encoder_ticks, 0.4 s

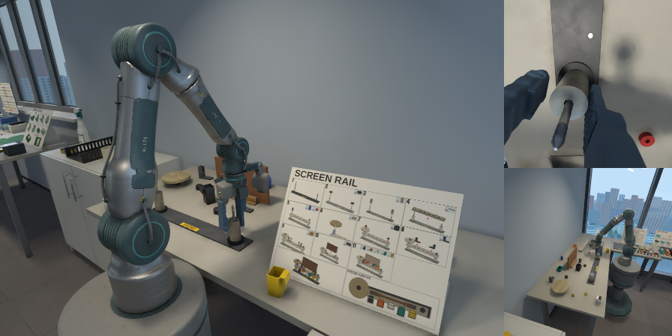R joints -14 10 136 0 35 105, 373 83 69, -1 0 -100, 100 -2 -1, 46. Torso joints 63. Base. Camera -128 -716 588, 55 77 -34, 80 -60 -7
1893,2157,3591,2048,2446,3241,46,63,0,0,2048

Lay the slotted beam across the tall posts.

1894,2132,3578,2048,2484,3240,46,63,0,0,2048
